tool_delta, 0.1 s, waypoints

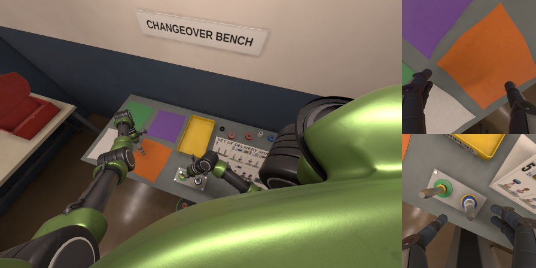R -28 816 160, 2 100 2, 96 -3 28, 78, tips 0 -48 145, 12 47 146, -12 47 146. L -416 857 378, 0 100 0, 37 0 -93, 126, tips 0 75 145, 12 -74 147, -12 -74 147. Base. Head -22 62. Camera 981, 0 88 47, 100 0 0

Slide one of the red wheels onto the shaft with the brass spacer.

R582505500500500500501t500500500i500500500m500501500 L500499500 B500500500 E499500
